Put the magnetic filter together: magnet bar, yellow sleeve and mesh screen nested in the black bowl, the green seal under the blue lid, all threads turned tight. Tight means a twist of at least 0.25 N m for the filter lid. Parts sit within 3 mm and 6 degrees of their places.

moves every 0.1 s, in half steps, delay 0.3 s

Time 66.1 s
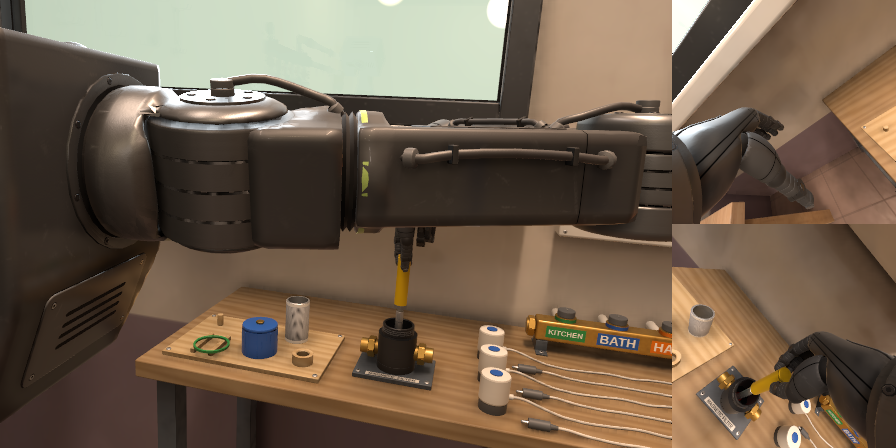C512 R528551437500600500506500600013t513527605i520553605m505552605r492535548l482534544e557506344 L406531467500600500485500401081t513510603i518411604m503410605r489410602l476412586e334481410

R499500498
R498502496502500499500
R498508496
R498514496
R499524498
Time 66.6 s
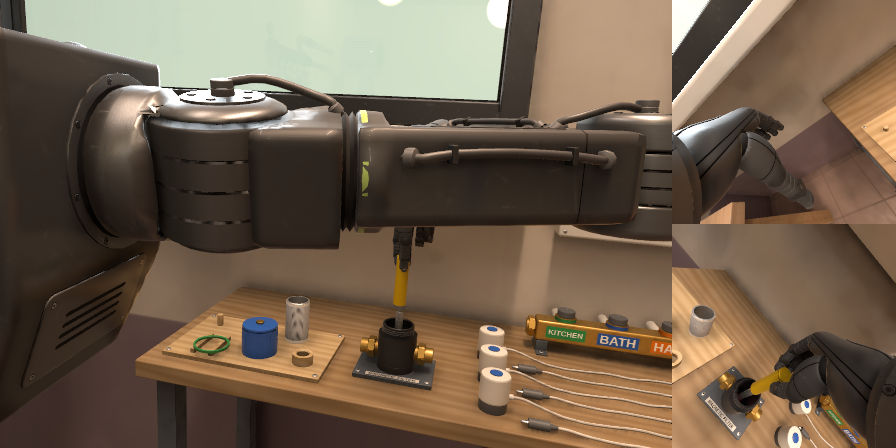C512 R528551437500600500506500600013t513527605i520553605m505552605r492535548l482534544e557506344 L406531467500600500485500401081t513510603i518411604m503410605r489410602l476412586e334481410

R499534498
R499544498
R499552498
R499558498t499509498
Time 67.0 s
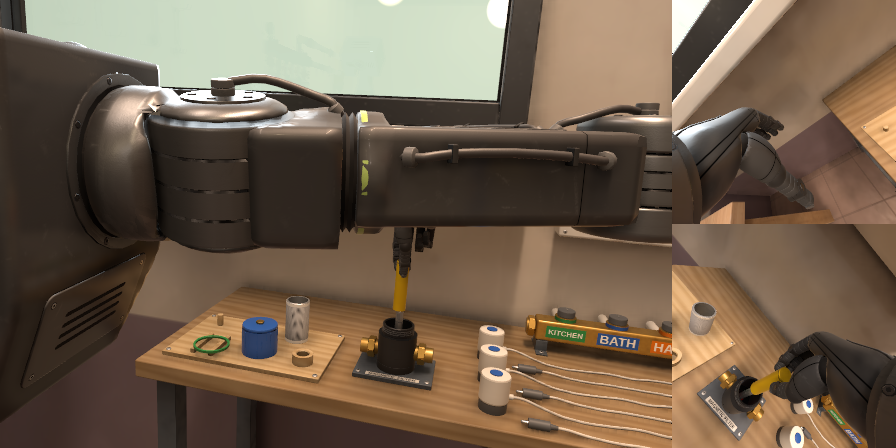C512 R528555437500600501506499600013t513527605i520553605m505552605r492535548l482534544e557507344 L406531467500600500485500401081t513510603i518411604m503410605r489410602l476412586e334481410

R499562498
R497556499
R497550499
R497540499
